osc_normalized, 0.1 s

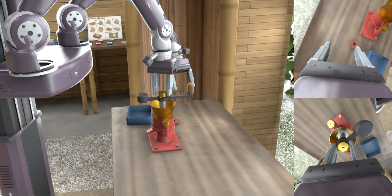R 413 51 204, -1 0 -100, -94 33 0, 41. L 498 285 144, 23 -52 -82, -92 -39 -1, 76. Base. Camera 453 -956 552, -9 93 -35, 100 8 -5

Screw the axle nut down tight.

[-0.001, 0.000, -0.003, -0.001, 0.004, 0.280, 0.13, 0.000, 0.000, 0.000, 0.000, 0.000, 0.000, -0.63, 0.000, 0.000, 0.000]
